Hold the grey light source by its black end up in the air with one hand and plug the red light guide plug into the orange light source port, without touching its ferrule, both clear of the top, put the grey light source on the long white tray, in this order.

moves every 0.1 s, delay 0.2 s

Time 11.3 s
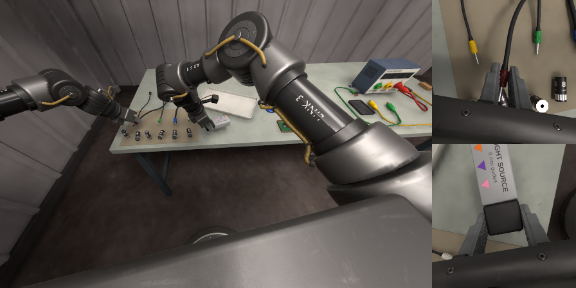C553 R492621370534591523542507410044e517529331 L406619374515586548595500470013e367544288

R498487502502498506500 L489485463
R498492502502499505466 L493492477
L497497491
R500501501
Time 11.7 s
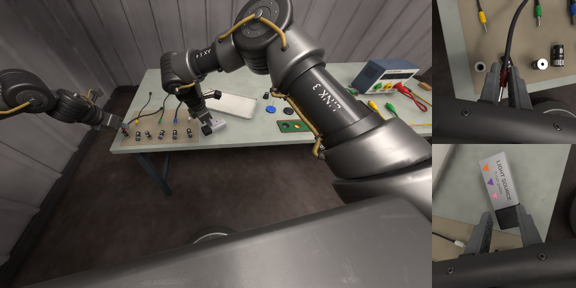C553 R491616371526593526544513411034e524524333 L402613361515586548595500470013e357540275

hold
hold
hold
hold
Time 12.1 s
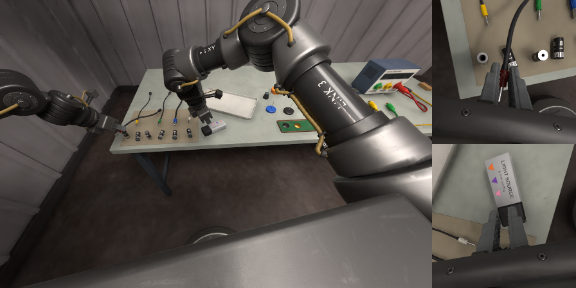C553 R491615372523593528544515412013e525523333 L401612356515586548595500469013e356540273

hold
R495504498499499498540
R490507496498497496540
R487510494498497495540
